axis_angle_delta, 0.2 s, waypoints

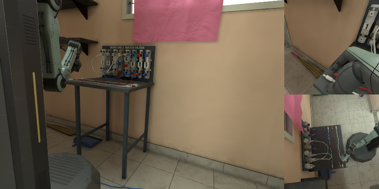R 480 214 792, -4 47 -88, 99 14 3, 10, tips 19 36 149, 21 77 150, 8 53 89, -13 48 80. Base. Camera -565 -648 887, 95 23 -20, 24 -97 5

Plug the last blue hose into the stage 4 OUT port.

position: 0.1 -5.9 0.0; rotation: -0.78 -0.39 -0.49 3.9; thumb: 0.0 0.0 0.0; index: 0.0 0.0 0.0; middle: 0.0 0.0 0.0; ring: 0.0 0.0 0.0
base: 0.0 0.0 0.0
